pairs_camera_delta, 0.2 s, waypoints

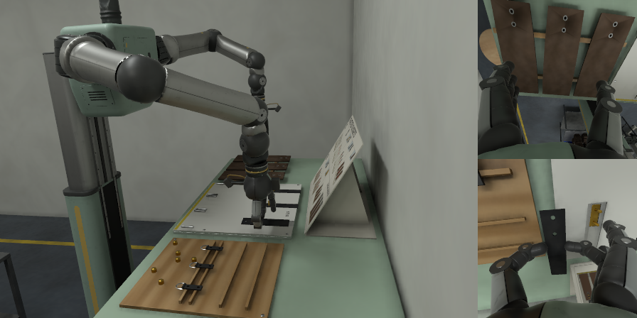R 61 173 1042, 9 93 36, 22 -38 90, 25, tips 0 -24 129, 23 77 145, 0 19 131, -23 79 145. L 88 -99 1622, 5 96 27, -21 28 -94, 126, tips 0 76 145, 23 -74 147, 0 -74 147, -23 -74 147. Base. Camera 505, -6 -96 -28

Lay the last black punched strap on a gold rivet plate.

R: position x=+16 y=-14 z=+47 rotation rx=+1.5 ry=+0.0 rz=-0.4 grip=-15 thumb thumb_x=+0 thumb_y=+6 thumb_z=-3 index index_x=+0 index_y=+0 index_z=+0 middle middle_x=+0 middle_y=-9 middle_z=-4 ring ring_x=+0 ring_y=-1 ring_z=+1 | L: position x=+0 y=+0 z=+0
